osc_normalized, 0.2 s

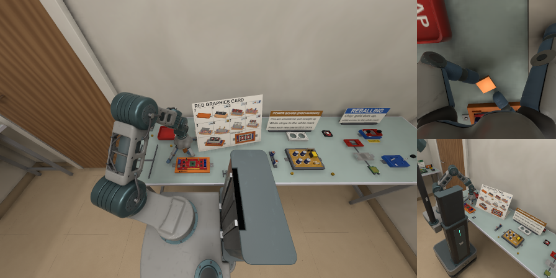R 86 -402 -7, 0 -1 -100, -67 74 0, 42, tips 0 -30 128, 127 0 135, 0 31 128, -127 0 135. Base. Head -90 52. Camera -60 89 747, 0 -62 -79, -100 0 0

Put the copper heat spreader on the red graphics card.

[0.000, 0.000, 0.000, 0.000, 0.000, 0.000, 0.59, 0.000, 0.006, 0.000, 0.006, 0.000, -0.006, 0.000, 0.000, 0.000, 0.000, 0.000, 0.000, 0.000, 0.000, 0.000, 0.000, 0.000]
